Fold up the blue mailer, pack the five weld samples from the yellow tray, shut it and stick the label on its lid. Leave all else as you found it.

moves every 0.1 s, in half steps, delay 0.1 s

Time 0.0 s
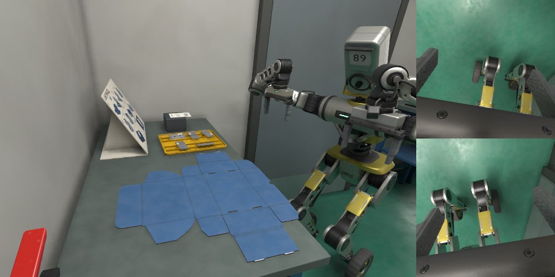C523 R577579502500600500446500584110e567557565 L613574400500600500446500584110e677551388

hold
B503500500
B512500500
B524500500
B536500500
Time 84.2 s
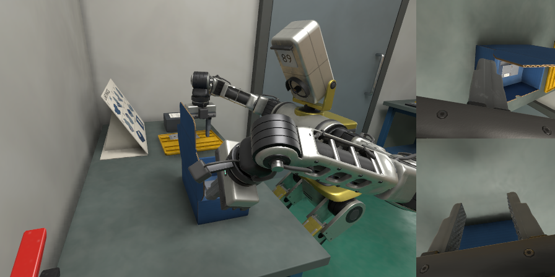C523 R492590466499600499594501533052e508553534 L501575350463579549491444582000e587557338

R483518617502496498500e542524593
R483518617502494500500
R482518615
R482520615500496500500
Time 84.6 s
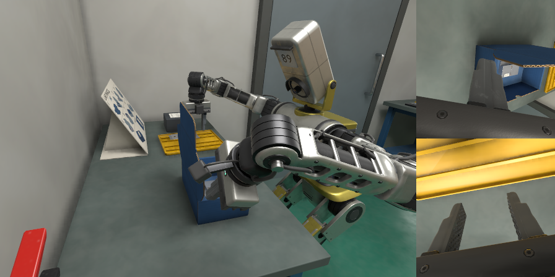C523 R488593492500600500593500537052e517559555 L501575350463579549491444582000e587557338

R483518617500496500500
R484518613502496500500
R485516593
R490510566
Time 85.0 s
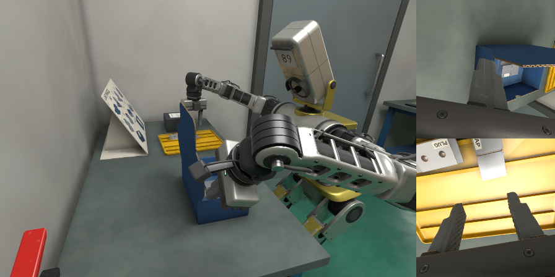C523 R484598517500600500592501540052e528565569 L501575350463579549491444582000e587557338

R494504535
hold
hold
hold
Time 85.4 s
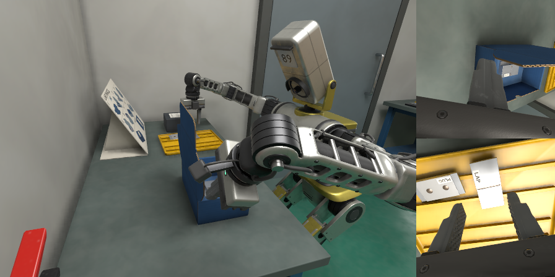C523 R482599526500600500592500540052e532567573 L501575350463579549491444582000e587557338

R463502495500500500521
R426504489500500500539e457484463
R414510487500502500500e450482454
R420516488
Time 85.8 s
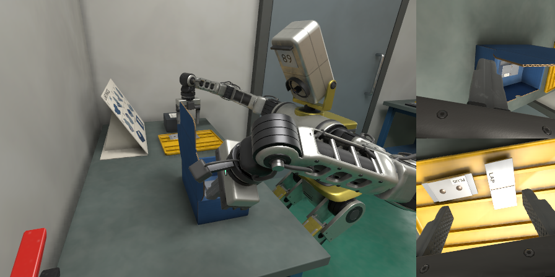C523 R474600525500600500592500540091e527566569 L501575350463579549491444582000e587557338

R447544493500502500500
R473568495
R492566499
R498548500
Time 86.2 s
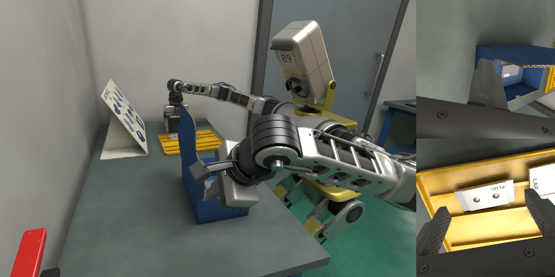C523 R463606523501600500592499539091e521567562 L501575350463579549491444582000e587557338

R500524500
hold
hold
R500500500500500500487
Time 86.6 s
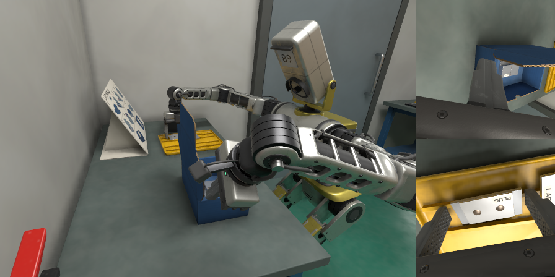C523 R462615523500600500592500539091e521569563 L501575350463579549491444582000e587557338

hold
hold
hold
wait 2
R503452496
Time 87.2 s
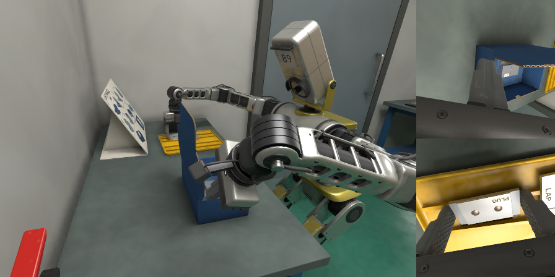C523 R462615523500600500592500539080e521569563 L501575350463579549491444582000e587557338

R508408483500496500500
R524410449500482502500
R540444418500466500500
R548466401500454500500e480478470
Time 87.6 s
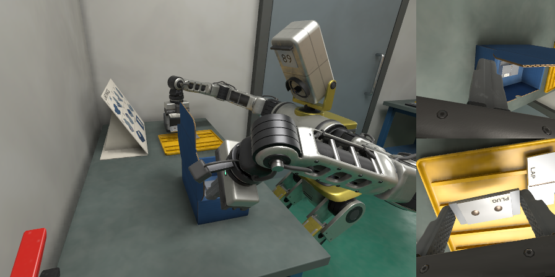C523 R465601518500600500590500544080e520564561 L501575350463579549491444582000e587557338

R549476397500450500500e477478465
R551480397500448500500e474480457
R551482395500448498500e474482453
R551482395500450498500
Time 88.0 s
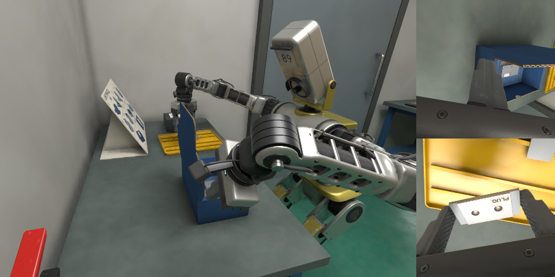C523 R476595496499600501568500573080e515560553 L501575350463579549491444582000e587557338

R551480395498450500500e474472437
R551482395498448500500e479464432
R547484395500450500500e480468422
R541490392500450498500e479480412
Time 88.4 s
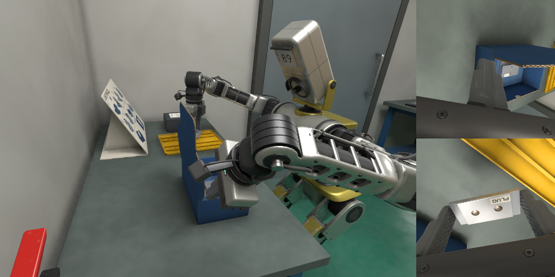C523 R487591473500600500535500594080e509554539 L501575350463579549491444582000e587557338

R534494387498450498500
R528498386498450500500
R524502386500450500500
R522502384500456500500
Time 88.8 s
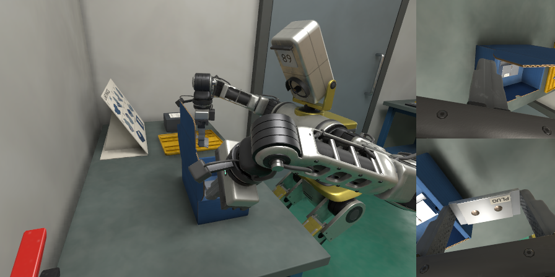C523 R495589452500600500502500600080e506551518 L501575350463579549491444582000e587557338

R522502384498466500500
R522506386498482500500
R520518391
R514552418
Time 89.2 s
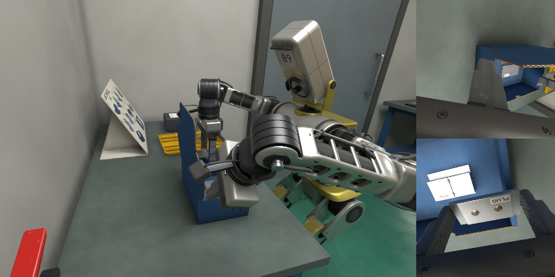C523 R501590423501600500472500596080e508551493 L501575350463579549491444582000e587557338

R508582449
R501582478
R499566494
R498546502
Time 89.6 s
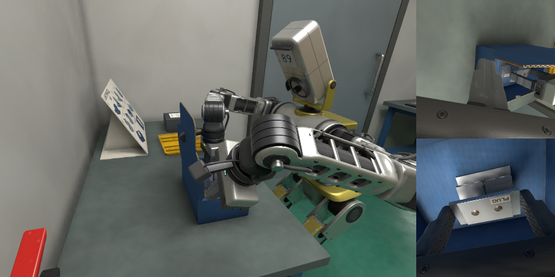C523 R504603410501600500472500596080e511558481 L501575350463579549491444582000e587557338

R498534502
R500518500
R500506500500500502497
hold
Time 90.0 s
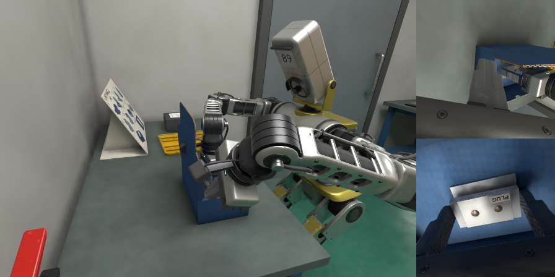C523 R503612410500600500472500596080e510562482 L501575350463579549491444582000e587557338

hold
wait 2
R500504500500500500512
hold
hold
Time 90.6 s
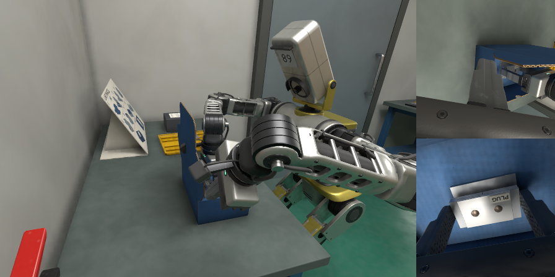C523 R503612410500600500472500596080e510562482 L501575350463579549491444582000e587557338

hold
R500472500
R498424500
R496396517e511442509
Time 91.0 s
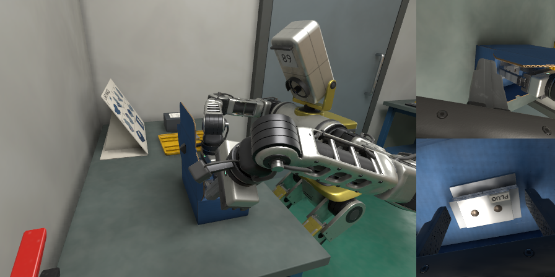C523 R503611410500600500472500596092e510561482 L501575350463579549491444582000e587557338

R493402543
R485432574502504500500
R480468599502512498500
R478490612500526498495
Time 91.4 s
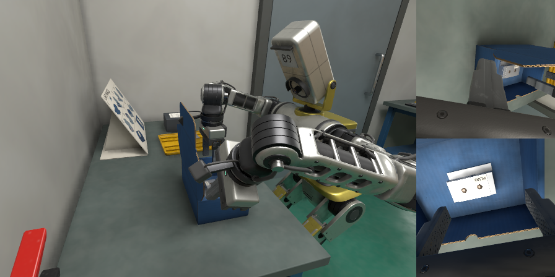C523 R502591419499600500473500596092e510550490 L501575350463579549491444582000e587557338

R477498618500540500500
R479498618502548500488
R479498618502552500500
R479502618500554500493e514500611
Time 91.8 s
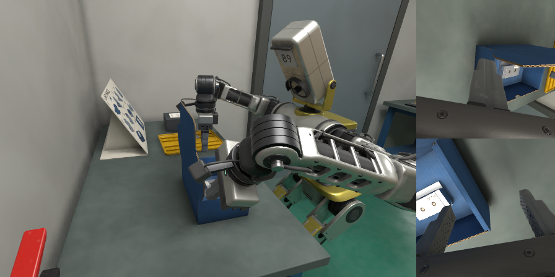C523 R496589444500600500499500600080e506551514 L501575350463579549491444582000e587557338

R479506618500552498500
R478508616502552498493
R480514615502552500500
R483518617502550500493
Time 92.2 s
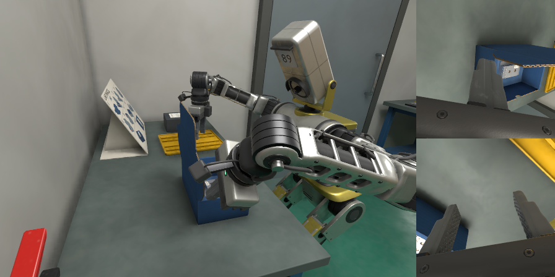C523 R491590470500600500538500592066e509552538 L501575350463579549491444582000e587557338

R483518617500550500500
R482518615500552500497
R482518615502552500500e551522572
R482518615502550500500e555520566
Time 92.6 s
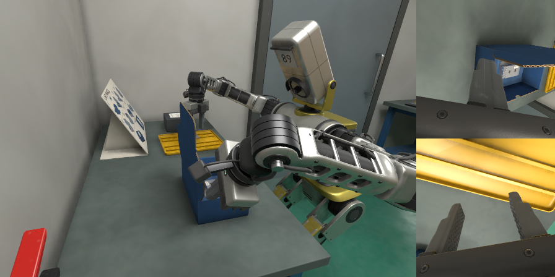C523 R487594495499600499571501570056e519559558 L501575350463579549491444582000e587557338

R482518615500550500500
R484516601500538500500
R488514578502518500500
R494508549
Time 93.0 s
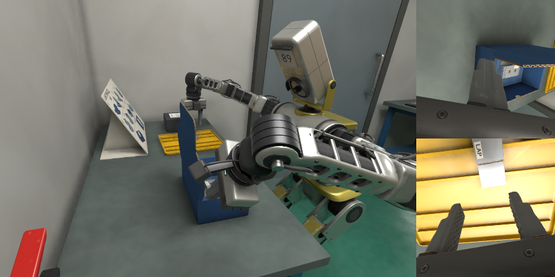C523 R483598520500600499591501542056e530564571 L501575350463579549491444582000e587557338

R499502520
hold
R498500498
hold
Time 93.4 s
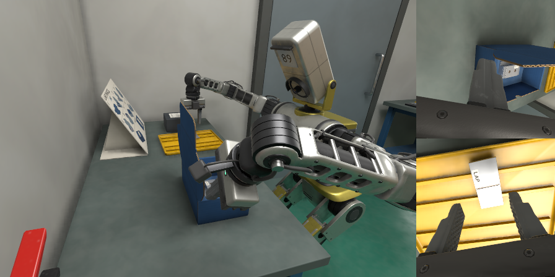C523 R482599526500600500592500540056e533565573 L501575350463579549491444582000e587557338

R500524500
R502566502500502500500
R502582504
R500564502
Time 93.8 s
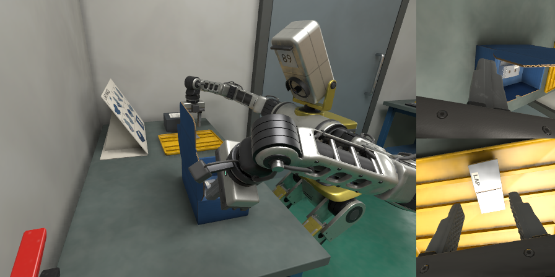C523 R482603526500600500592500540056e533567574 L501575350463579549491444582000e587557338

R500536500
R500514500
hold
hold
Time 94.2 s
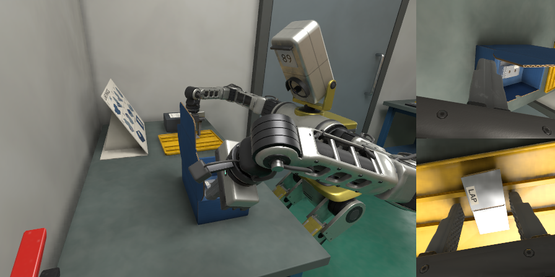C523 R482615526500600500592500539056e535570575 L501575350463579549491444582000e587557338

R500500500500500500480
hold
hold
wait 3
R501452494
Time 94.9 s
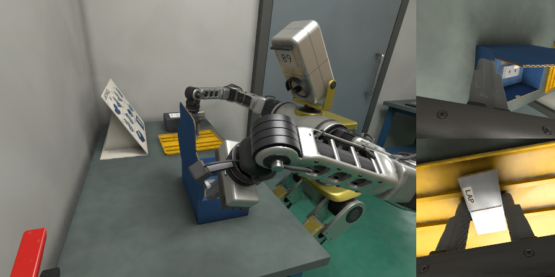C523 R482615526500600500592500539040e535570575 L501575350463579549491444582000e587557338

R502408484
R508412449500502500500e468462472
R514444416500504500500
R515464395500504500500
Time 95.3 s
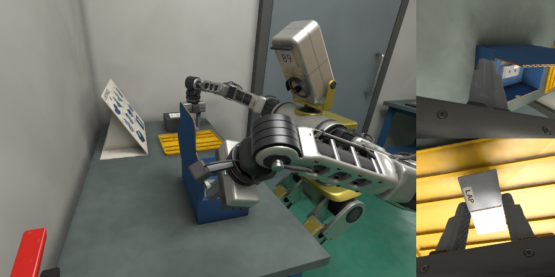C523 R483603523500600500592500539040e531565572 L501575350463579549491444582000e587557338

R516476389500504500500
R516480387500504500500
R516480387498504500500e453466429
R516480389498504500500e456464421
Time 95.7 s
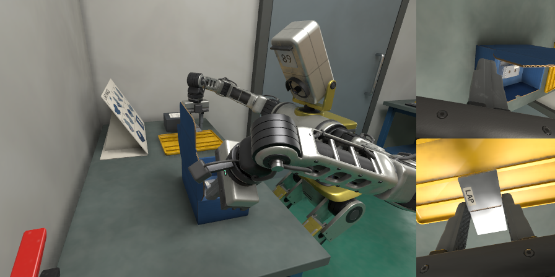C523 R487595497500600501593500536040e520558559 L501575350463579549491444582000e587557338

R516480389500504500500e459468416
R516482389500504500500e464470410
R518484387498504500500e470476407
R520488387498504500500e478476404
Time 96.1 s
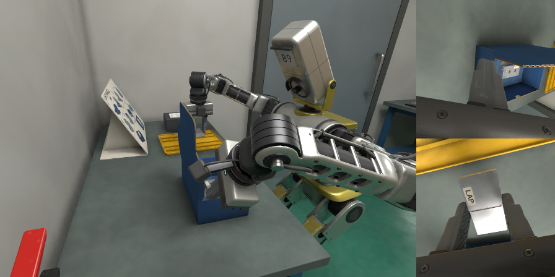C523 R491591473500600501594500533040e511551540 L501575350463579549491444582000e587557338

R520494389
R522500388500504500500
R524502388498504500500
R524502388498504500500
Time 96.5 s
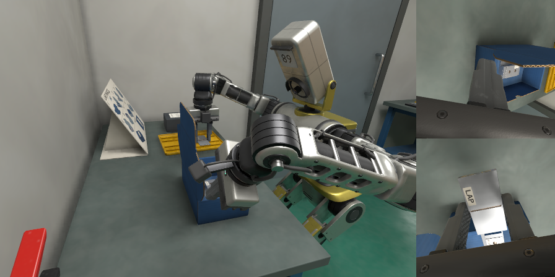C523 R496589448500600501595500530040e507547518 L501575350463579549491444582000e587557338

R524502390
R524506390
R523514394
R518546417
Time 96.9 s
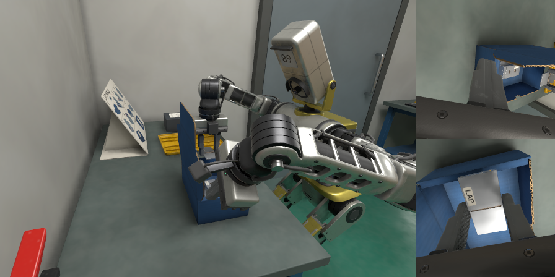C523 R502590424501600500596499528040e510547494 L501575350463579549491444582000e587557338

R509576446
R503578475
R499564494
R498546502
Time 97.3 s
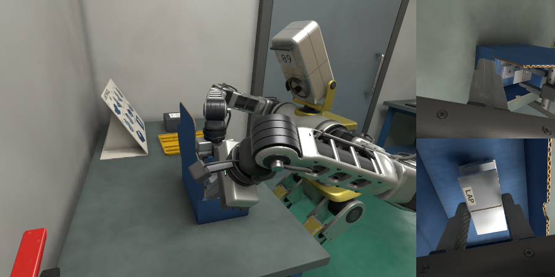C523 R505601411500600500596500528040e512553482 L501575350463579549491444582000e587557338

R498534502
R500518500
hold
hold
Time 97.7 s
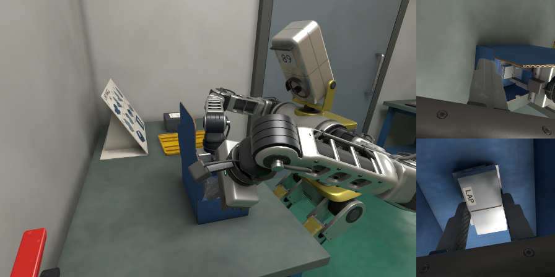C523 R505611411500600500596500528040e511557483 L501575350463579549491444582000e587557338

hold
R500502500500500500512
hold
hold
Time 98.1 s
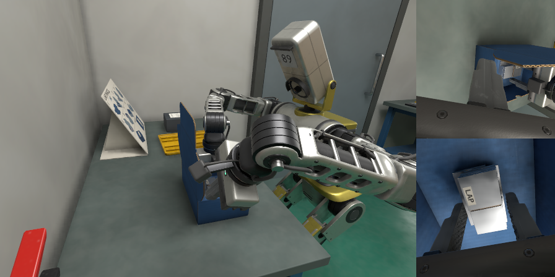C523 R505611411500600500596500528052e510557483 L501575350463579549491444582000e587557338

hold
R500484500e504486499
R500454500e510470499
R500432502
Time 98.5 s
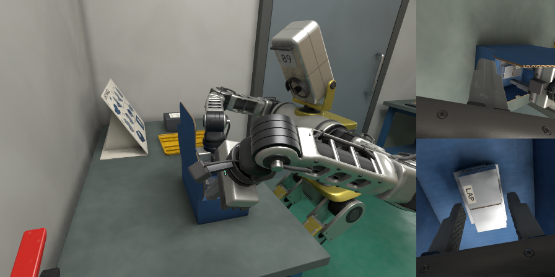C523 R505609411500600500596500528052e511556483 L501575350463579549491444582000e587557338

R500426502
R495432511499492504500
R491438525493476509500
R487452542490460513486
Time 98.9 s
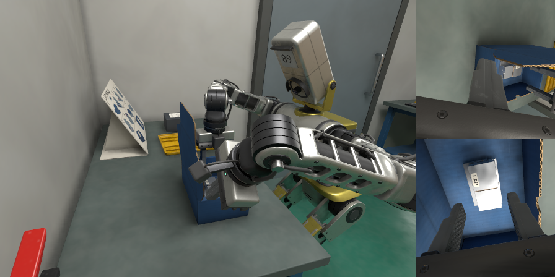C523 R504595412499600499595501531052e513548483 L501575350463579549491444582000e587557338

R483470557486450518500
R482484563484446520487
R482490565484446520500
R482492565484444520487
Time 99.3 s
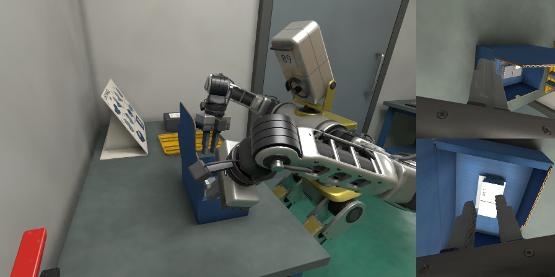C523 R501587423488598487578517560025e509545501 L501575350463579549491444582000e587557338

R484490565484444520500
R484490565484446520488
R484492563486446520500
R484490563486444518500
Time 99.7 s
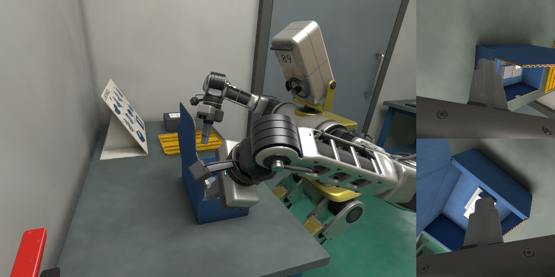C523 R497585439482592466538538584000e507551525 L501575350463579549491444582000e587557338

R482488563484444518500
R475486558484444520500
R466480549485444522500e524530563
R454476534486446520500
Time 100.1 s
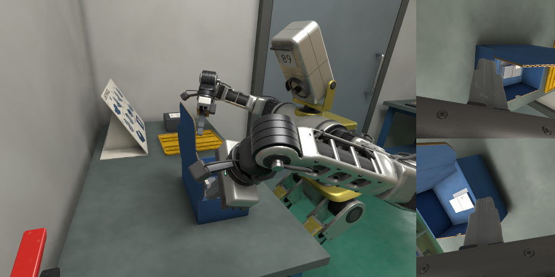C523 R492583451486586451500550587000e510560545 L501575350463579549491444582000e587557338

R444472517488452518500
R437476498491466511500
R439482479497484506500
R448490470 L497500508
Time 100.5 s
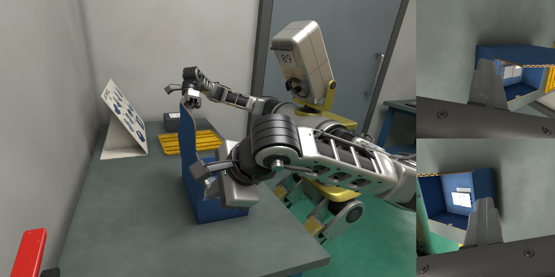C523 R479577454496579439464556575000e511564547 L501575350463579549491444582000e587557338

R462494471 L493500523500502500500
R477498479 L491500525
hold
R498498498498500500500 L498500502
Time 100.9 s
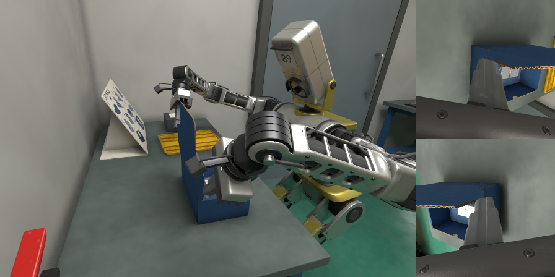C523 R472576449496579439463555575000e507563539 L500575354463579549491444583000e587557338

hold
R500500500500500500500
R501502494 L497500506
R502500482 L492500519
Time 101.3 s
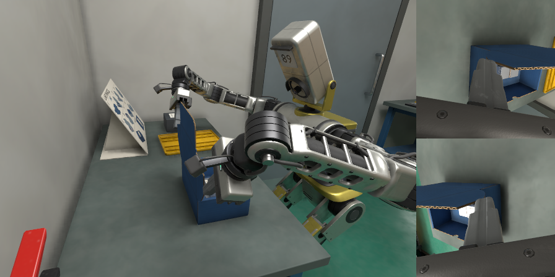C523 R472575448496579439463555574000e507563539 L499575354463579550491444582000e586557338

R501500478 L491500523
R504500481 L494498519
R509500491 L504498514
R522500499 L518498514
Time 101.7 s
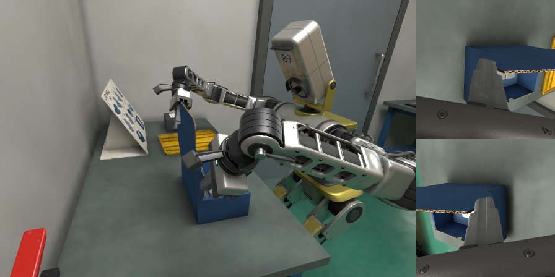C523 R472575445496579439463555575000e506562536 L498575358463579549491444583000e585557339

R538500499 L531498522
R552500493 L538498531500502500500
R557500487 L540498543
R560500476e502490504 L537500552e533500492
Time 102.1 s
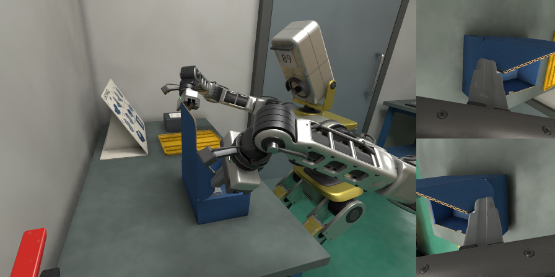C523 R479575445495579440463555575000e507562539 L504575361463579549491445583000e591558337

R552502467e499488492 L529500555
R546502462e496488480 L519502554
R533502462 L508502549
R523502461 L500500544
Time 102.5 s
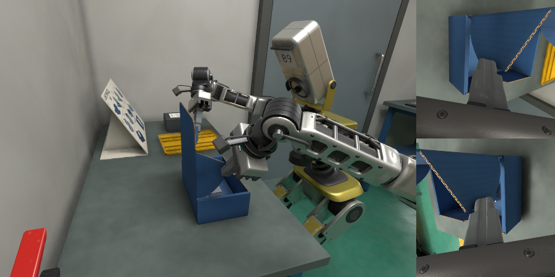C523 R491575438495579439463555575000e507560537 L510575374464579549491445583000e596558335

R504500485 L496500517
R483500526 L498500470
R464500553 L496500436
R451502559 L488500425
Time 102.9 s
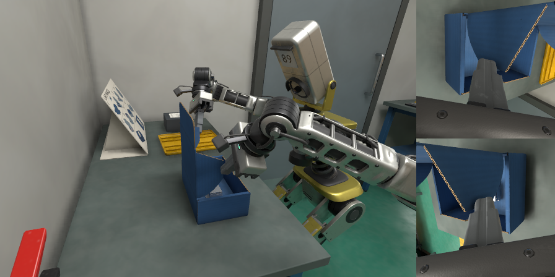C523 R491575439496579439463555575000e507560536 L510575373464579549491445583000e596558335

R442498534500502498500 L468498441500496500500
R437490494498508498500 L442492473502492500500e458480515
R450488458498510500500 L435488508502490502500
R474490441498508500500 L448488537502492502500
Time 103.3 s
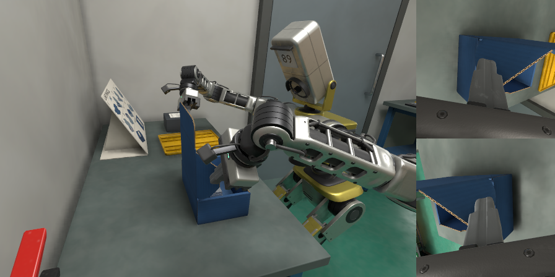C523 R480574443495579438465556575000e507562538 L503574363463579549489444582000e591557337

R497494442 L468494548
R506498455 L483498542500498500500
R510498466500502500500 L490500534
R509498473 L494498529
